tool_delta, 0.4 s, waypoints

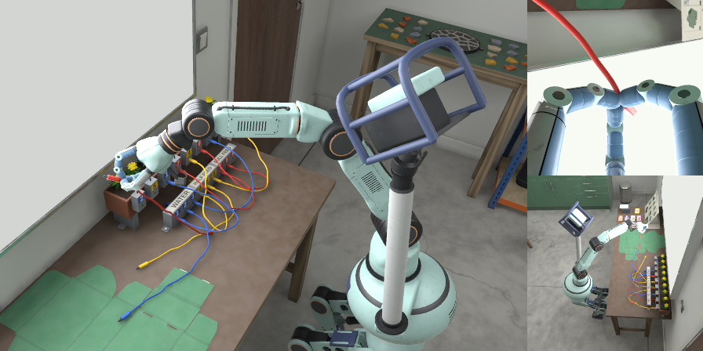R -280 824 896, -72 67 -18, -45 -64 -62, 0, tips 0 -2 132, 9 8 132, -8 4 132. Base. Camera 1228, 5 65 75, 100 -8 0

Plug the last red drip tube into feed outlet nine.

R504511378515493516528t500524474i471480464m528484465 B500500500
